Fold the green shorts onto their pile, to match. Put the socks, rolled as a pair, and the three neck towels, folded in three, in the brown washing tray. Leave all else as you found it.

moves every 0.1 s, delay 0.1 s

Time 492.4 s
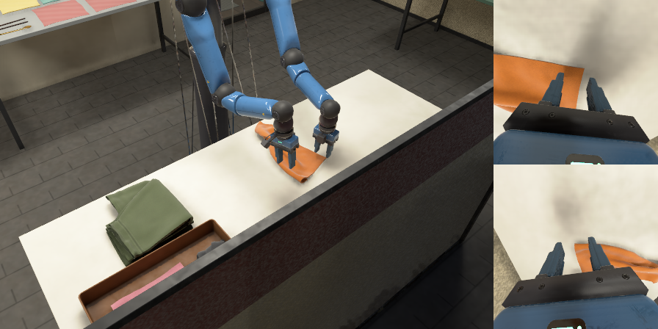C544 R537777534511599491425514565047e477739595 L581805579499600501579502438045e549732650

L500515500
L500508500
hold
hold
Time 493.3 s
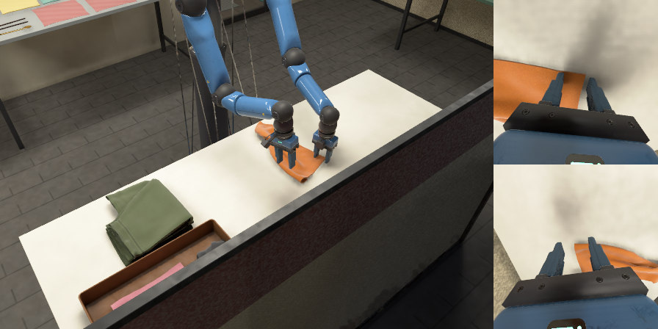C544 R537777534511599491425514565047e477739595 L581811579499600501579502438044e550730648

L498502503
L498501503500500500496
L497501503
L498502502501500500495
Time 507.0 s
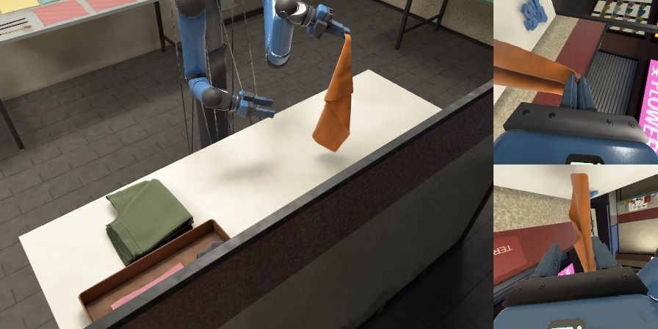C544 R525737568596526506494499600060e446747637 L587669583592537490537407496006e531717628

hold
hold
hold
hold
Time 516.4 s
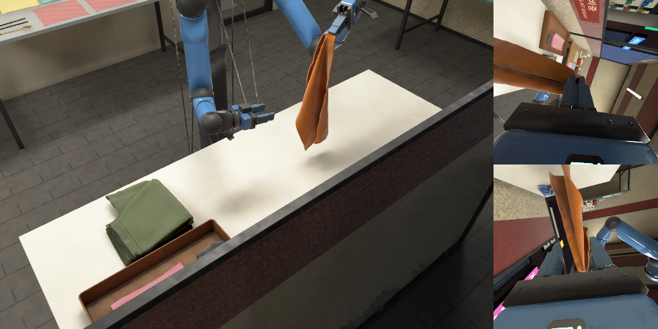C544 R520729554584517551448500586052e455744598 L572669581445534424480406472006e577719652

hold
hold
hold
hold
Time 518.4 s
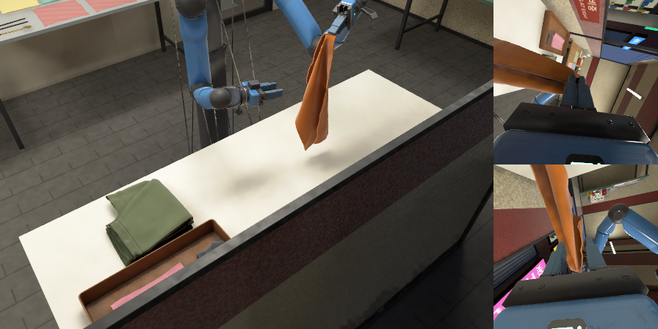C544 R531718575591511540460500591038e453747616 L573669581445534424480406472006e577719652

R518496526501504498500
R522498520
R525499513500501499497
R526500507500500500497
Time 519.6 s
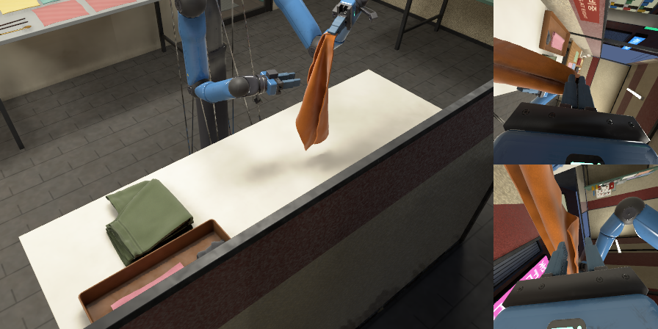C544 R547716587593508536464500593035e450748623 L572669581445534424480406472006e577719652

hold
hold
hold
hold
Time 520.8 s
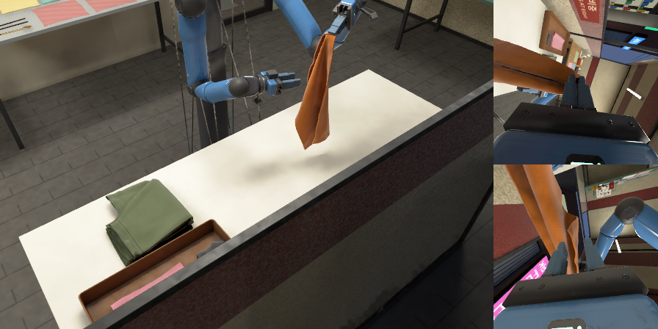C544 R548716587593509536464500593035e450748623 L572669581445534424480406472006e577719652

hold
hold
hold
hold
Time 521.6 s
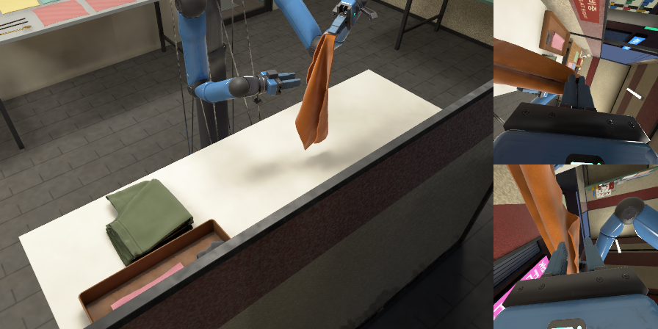C544 R548716587593509536464500593035e450748623 L572669581445534424480406472006e577719652

hold
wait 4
R503500503
R507501505
R510501507
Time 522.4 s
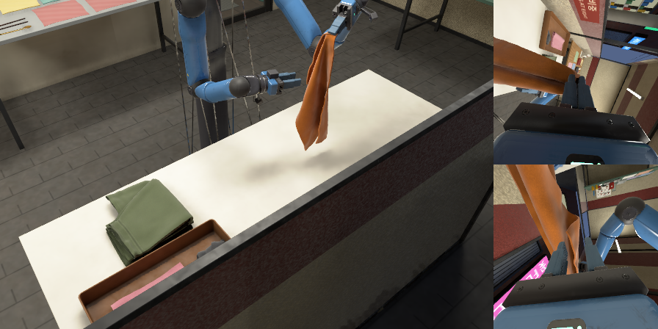C544 R549716587593508535464500593035e450748623 L572669581445534424480406472006e577719652

R512501508
R514501508
R515501507
R514500506
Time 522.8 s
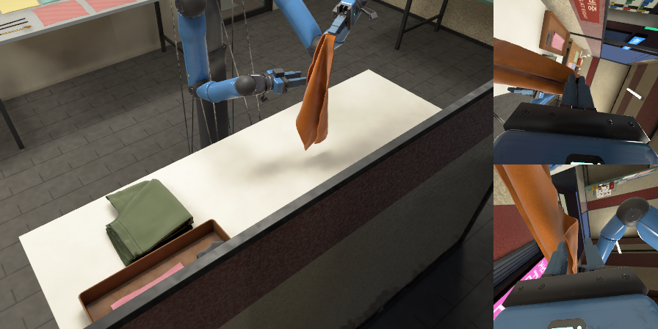C544 R554717591593509536464500593035e451748622 L572669581445534424480406472006e577719652

R514499505
R512499504
R509500502
R505500501
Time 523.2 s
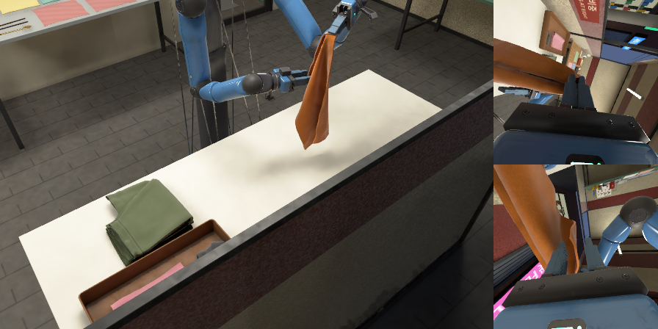C544 R560717593593509536464500593035e453748620 L573669581445534424480406472006e577719652

hold
hold
hold
hold
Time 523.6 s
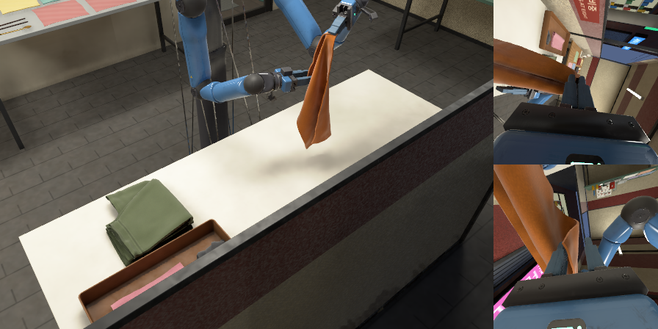C544 R561717593593509536464500593035e453748620 L572669581445534424480406472006e577719652

hold
hold
hold
R500500499500500500489
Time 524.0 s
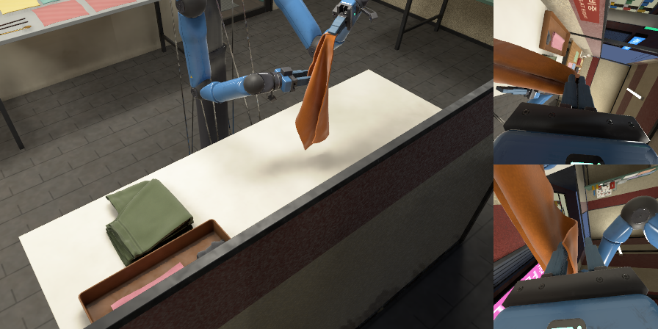C544 R561717593593509536464500593035e453748620 L573669581445534424480406472006e577719652

R500500498500500500479
R501500497
R501499497500500500466
R501499497
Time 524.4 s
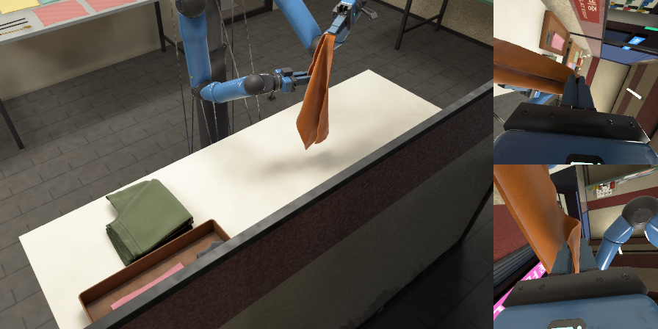C544 R561717592593509536464500593012e454748619 L572669581445534424480406472006e577719652

R501500497
hold
hold
hold
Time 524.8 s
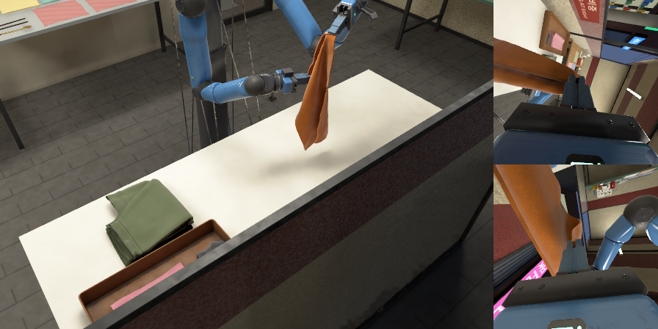C544 R562717591593509536464500593003e455747619 L573669581445534424480406472006e577719652

hold
hold
hold
R500500500
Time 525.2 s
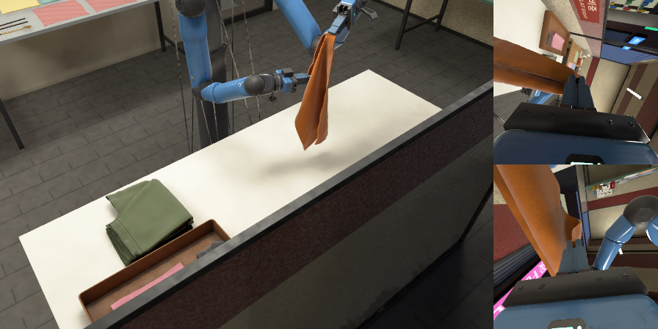C544 R562717591593509535464500593003e455747619 L572669581445534424480406472006e577719652

hold
hold
hold
hold
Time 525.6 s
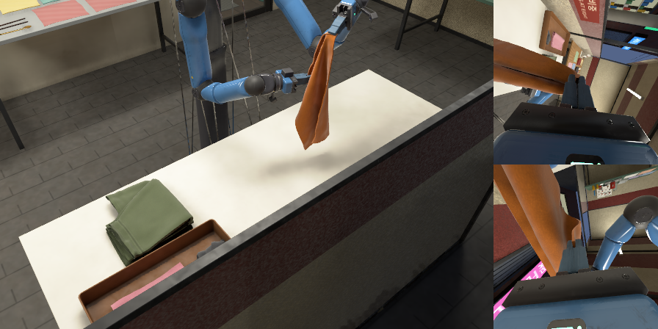C544 R562717591593509535464500593003e455747619 L572669581445534424480406472006e577719652

hold
hold
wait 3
R497499497497501502500 L501500500500498500500
R494498494495502503500 L503500500500495500500
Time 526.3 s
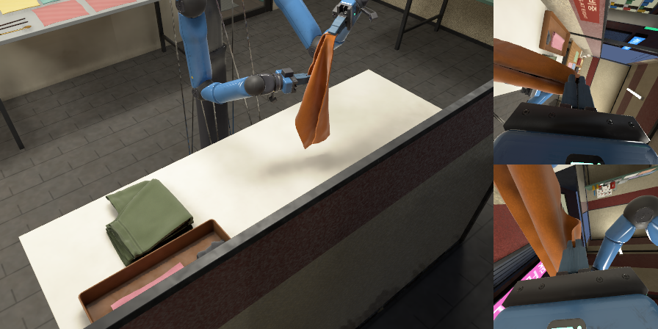C544 R562717591593509535464500593003e455747619 L572669581445534424480406472006e577719652

R493497491493503503500 L504500500500493500500
R492496490492504503500 L504500500500492500500
R491496489490505503500 L504500500500491500500
R491495488489505504500 L505501500500490500500
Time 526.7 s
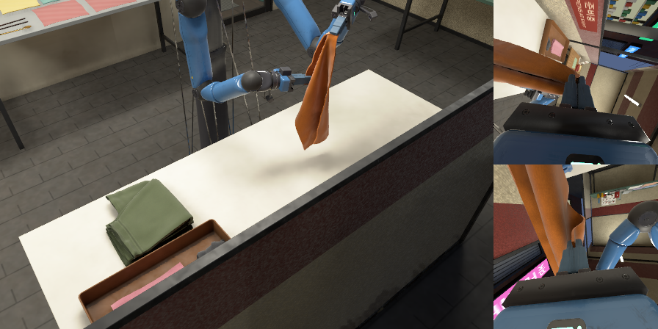C544 R559716587594516530468508595003e455747618 L574669581453534419483406470006e576721653

R491494487489505504500 L505501499500489500500
R491493485488505504500 L506501499500488500500
R491493484487506505500 L506501499500488500500
R491492484487506506500 L506501498500487500500
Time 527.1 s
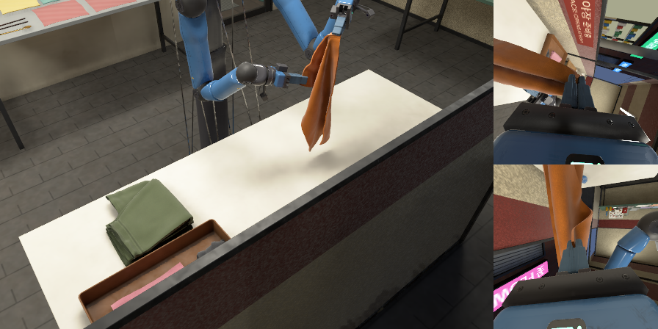C544 R555714581595526520474522594003e456747616 L577670580467534412488406468006e573723654

R491490483486507506500 L507501498499487500500
R491489482485507505500 L507501498499487500500
R493488481485507505500 L506501497500487500500
R494487480485507506500 L506502496500487500500
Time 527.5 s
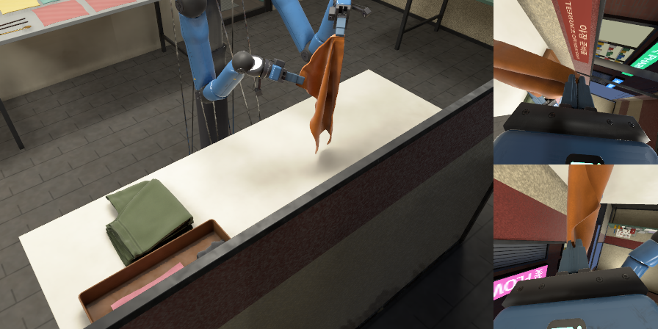C544 R551710574593537504481540590003e460747612 L580671580484534407495406467006e570726654

R495485480484507506500 L506502495499486500500
R495484479484507506500 L506502495499486500500
R496483479484508506500 L506502495500487500500
R497482480484508506500 L506503495500487500500
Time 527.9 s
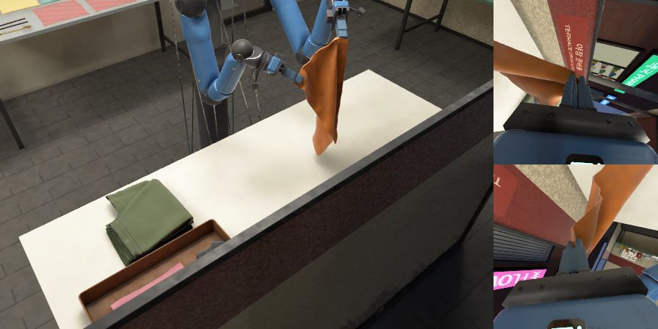C544 R548703564589544485485558580003e466745606 L582672577504533406501406467006e564728653

R498482481484507506500 L506503495499487499500
R499482481485507506500 L506503495499487500500
R499482482485507506500 L505502495500487500500
R500483483485507506500 L505502495500487500500
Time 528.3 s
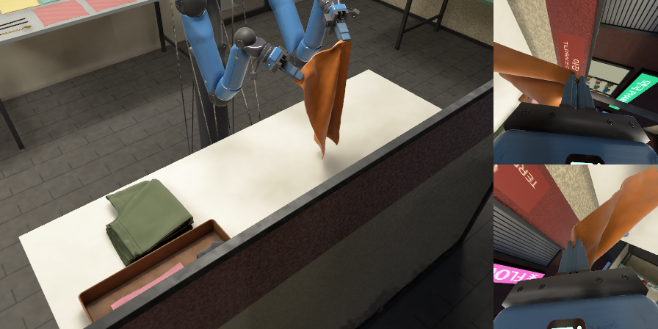C544 R547696556582546464487574566003e475741600 L585673575522532408508405468006e558729651

R501483483485507506500 L504503495499488500500
R503483484486507505500 L504504495499489499500
R503484485487506505500 L504503495500489499500
R503484486487506505500 L503502496500489500500
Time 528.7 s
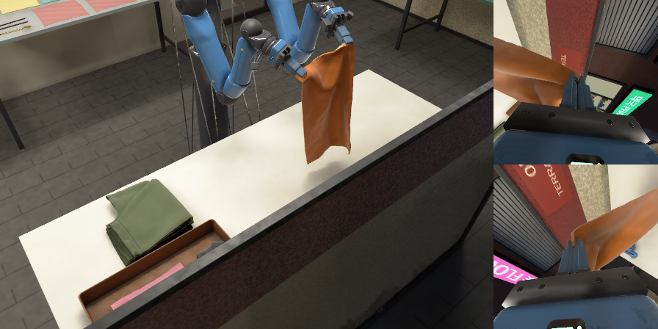C544 R548688548573543447486585550003e483738597 L587675573538532413513405471006e552731649

R504485487488505504500 L503502496499490500500
R504486488489505503500 L503502495499491500500
R504486489490504503500 L502502496500492500500
R504488490491504503500 L502502497500493500500
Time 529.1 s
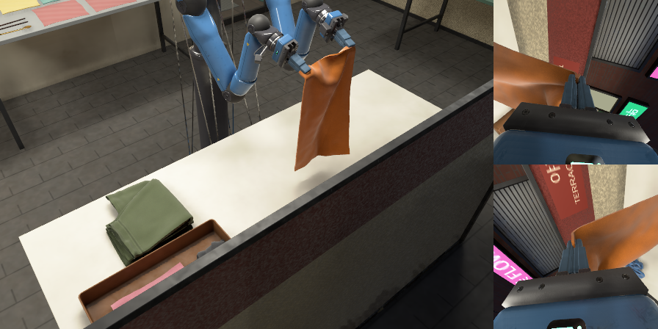C544 R550682542565537434484592535003e488735597 L589676570551531420517405474006e547731647

R504489492492504503500 L501502497500493499500
R503491494493503503500 L501501498499494499500
R501494497
L500500500500499500500
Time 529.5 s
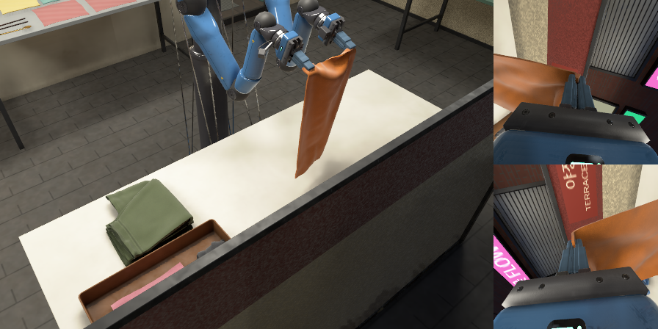C544 R551677538560532427480595525003e492733597 L590677569559531426519405476006e544731646

hold
R500500500
hold
hold
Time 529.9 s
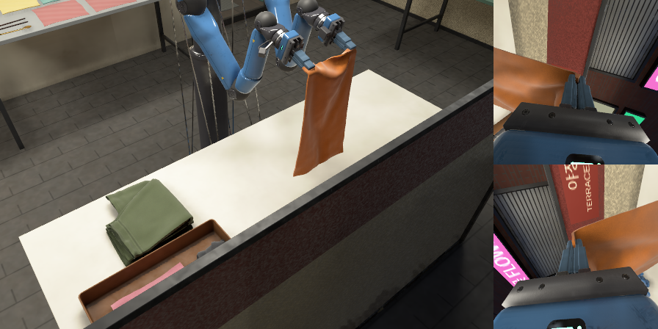C544 R551677538560532426480595525003e492733596 L590677569560531426519405476006e544731646

hold
hold
hold
hold
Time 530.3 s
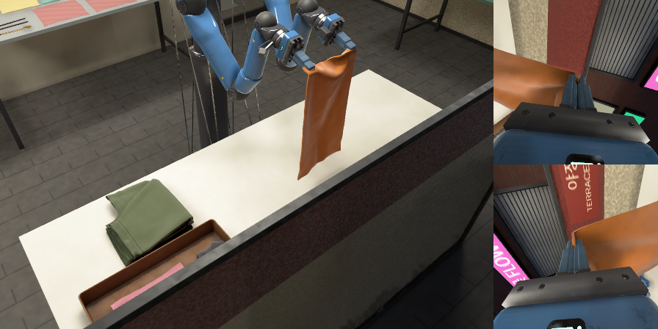C544 R551677538560532426480595525003e492733596 L590677569560531426519405476006e544731646

hold
hold
hold
hold
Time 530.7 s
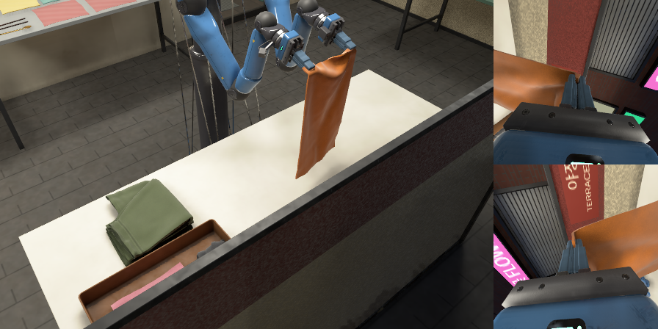C544 R551677538560532426480595525003e492733596 L590677569560531426519405476006e544731646

hold
hold
hold
hold
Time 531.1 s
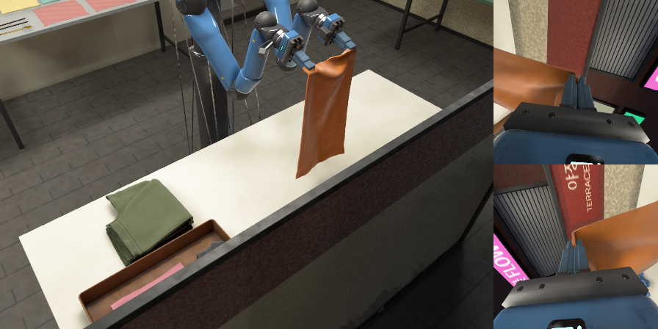C544 R551677538560532426480595525003e492733596 L590677569560531426519405476006e544731646

hold
hold
hold
hold
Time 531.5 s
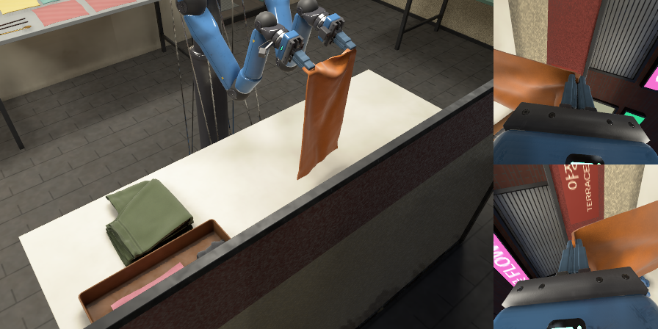C544 R551677538560532426480595525003e492733596 L590677569560531426519405476006e544731646

hold
hold
hold
hold
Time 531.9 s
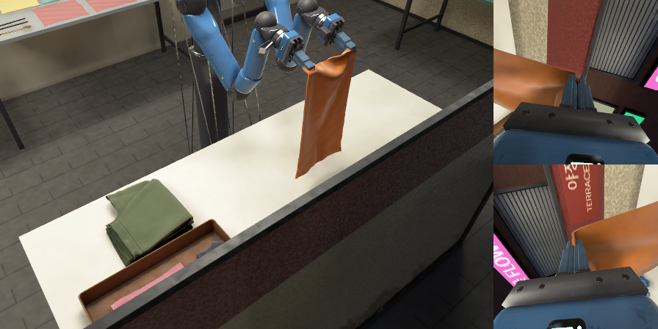C544 R551677538560532426480595525003e492733596 L590677569560531426519405476006e544731646

hold
hold
hold
hold
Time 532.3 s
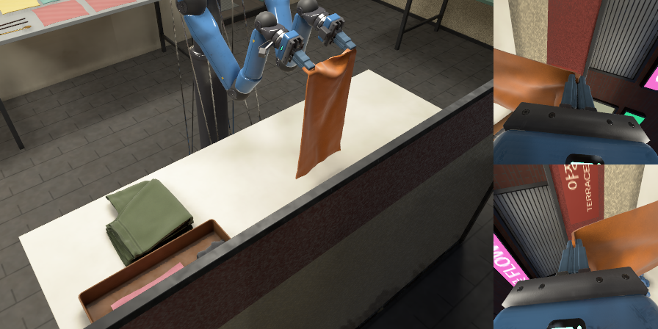C544 R551677538560532426480595525003e492733596 L590677569560531426519405476006e544731646

hold
hold
hold
hold
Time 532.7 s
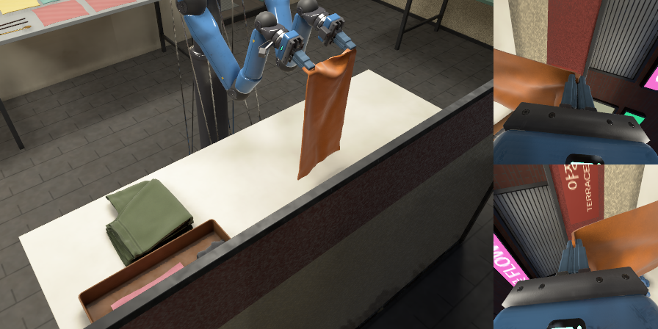C544 R551677538560532426480595525003e492733596 L590677569560531426519405476006e544731646

hold
hold
hold
hold
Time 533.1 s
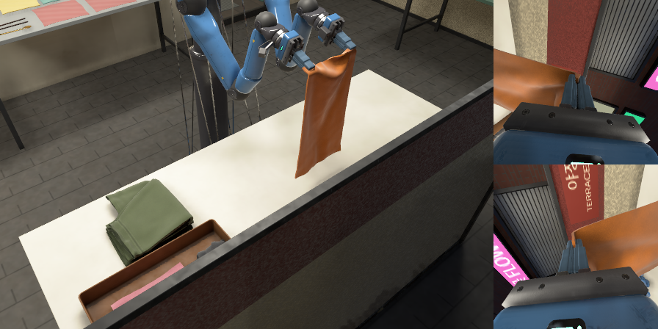C544 R551677538560532426480595525003e492733596 L590677569560531426519405476006e544731646

hold
hold
hold
hold
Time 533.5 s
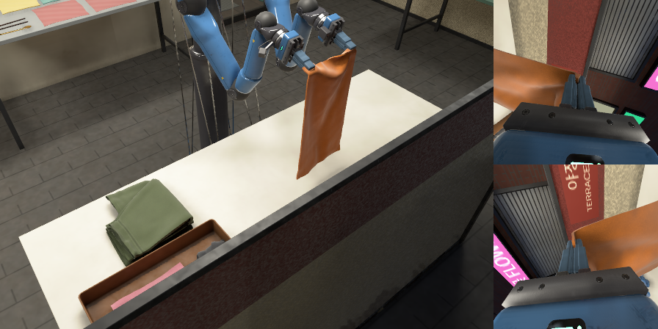C544 R551677538560532426480595525003e492733596 L590677569560531426519405476006e544731646

hold
hold
hold
R506504492 L507504492501500501500
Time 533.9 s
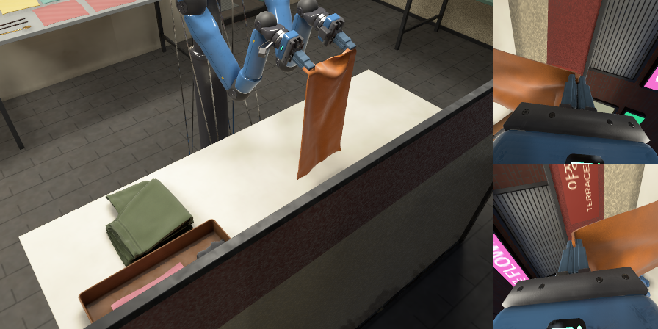C544 R551677538560532426480595525003e492733596 L590677569560531426519405476006e544731646

R513508483500500501500 L514508484
R516511478501500501500 L518511481501500502500
R515513478501500501500 L518514481502500502500
R513515481501500501500 L516515483502500501500
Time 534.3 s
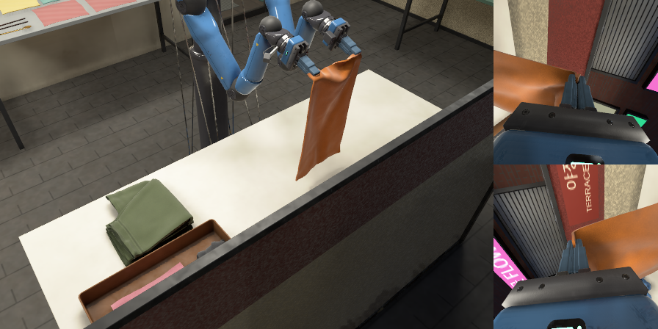C544 R556680532559533427479594526003e492732595 L595680563559533426521406475006e546729645

R511517484501500501500 L513516486501500501500
R507519489501500502500 L509518490502500502500
R504521495502500502500 L505521495503500503500
R498525502504500503500 L499526503504500504500
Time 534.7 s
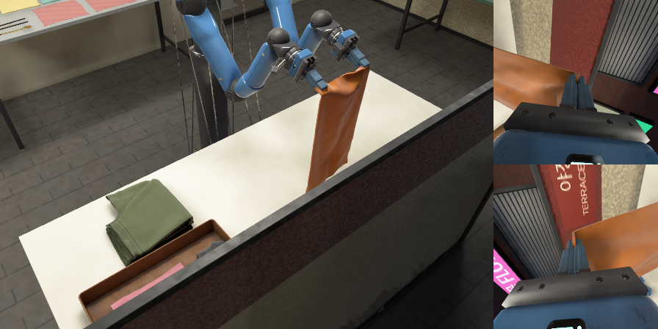C544 R561688524558536427477593528003e490733594 L601688557558537428523407472006e548729645

R492530508506500505500 L494530510505500505500
R486533516507500506500 L488533517507500505500
R482535521507500507500 L483535522508500506500
R480535523507500507500 L481534525507500506500
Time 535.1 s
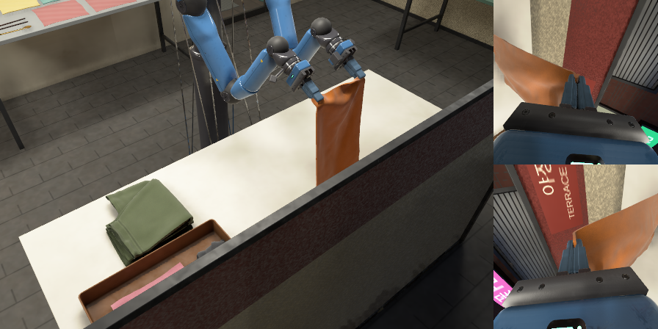C544 R558701527556545431472589535003e485737598 L599701560556546431529411464006e546733651

R479533524507500506500 L480533525507500506500
R479532525507500506500 L480532525507500506500
R479531526508500506500 L479531526507500505500
R478530527508500506500 L478530528507500505500
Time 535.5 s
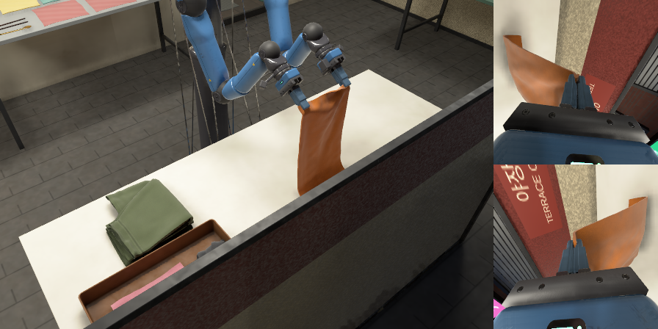C544 R549716538551557436464582544003e476742606 L590716571551558436537419455006e541739661

R476530529507500506500 L476530529507500506500
R475529531507500506500 L475529530507500506500
R475528532507500506500 L474528531508500506500
R475528531508500506500 L474528531508500506500
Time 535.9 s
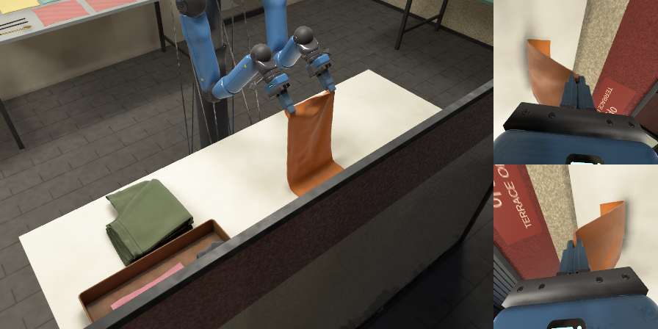C544 R539729551546568442457574552003e464746614 L580729584546568443543427447006e536744673

R475529530508500506500 L475528531507500506500
R476529530507500506500 L476529530507500506500
R476528530507500506500 L476528529507500506500
R476527529508500506500 L476527529508500506500
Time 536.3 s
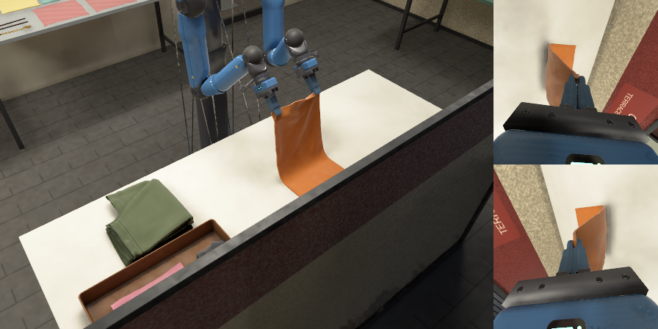C544 R528742564540577450452564560003e451748623 L569741597539578451549437440006e531747686

R477527528508500506500 L477527528508500506500
R478526527508500507500 L478526527507500506500
R479525527507500506500 L479525526507500506500
R479523526507500506500 L479523526507500506500
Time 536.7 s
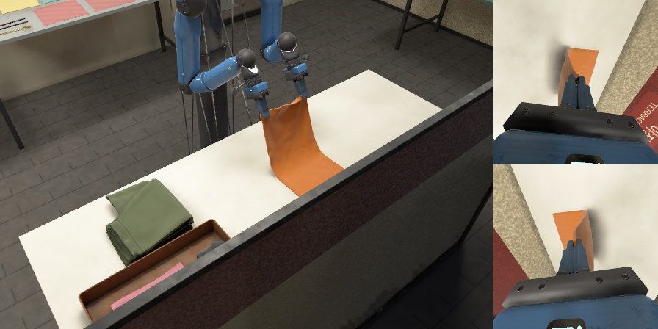C544 R518753577532585459446552566003e438747629 L558753610532586460554448434006e528748699

R480522525507499505500 L480522525507500506500
R481521523507500505500 L481521523507500506500
R482520522507500506500 L482520522507500506500
R483518521507500506500 L483518521507500505500
